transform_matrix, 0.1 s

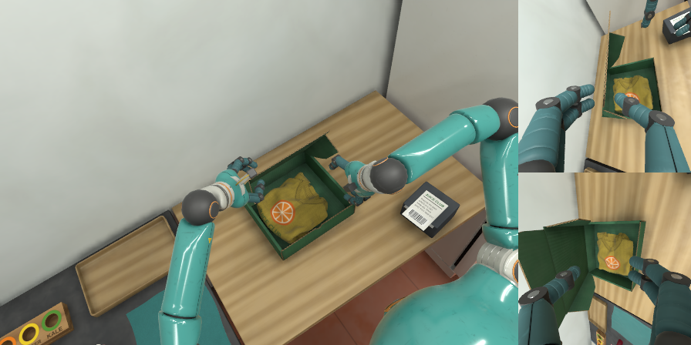R 465 -67 292, 57 0 -82, -82 -3 -57, 69, tips 0 -44 145, 12 43 147, -12 43 147. L 570 123 369, 38 -67 -64, -87 -2 -50, 28, tips 0 23 145, 12 -23 147, -12 -22 147. Base. Camera 53 297 1189, 52 -19 -83, -53 -83 -15
right matrix: 0.027 -0.818 0.575 0.465 -0.999 -0.032 0.001 -0.067 0.018 -0.575 -0.818 0.292; gripper: 0.069; thumb: 0.000 -0.044 0.145; index: 0.012 0.043 0.147; middle: -0.012 0.043 0.147
left matrix: -0.323 -0.866 0.383 0.570 -0.741 -0.020 -0.671 0.123 0.588 -0.500 -0.635 0.369; gripper: 0.028; thumb: 0.000 0.023 0.145; index: 0.012 -0.023 0.147; middle: -0.012 -0.022 0.147
base: 0.000 0.000 0.000

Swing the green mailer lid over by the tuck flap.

right matrix: 0.021 -0.820 0.572 0.465 -1.000 -0.022 0.004 -0.066 0.010 -0.572 -0.820 0.294; index: 0.012 0.042 0.146
left matrix: -0.337 -0.862 0.379 0.571 -0.742 -0.004 -0.671 0.121 0.579 -0.507 -0.638 0.367; thumb: 0.000 0.023 0.146; index: 0.012 -0.022 0.147
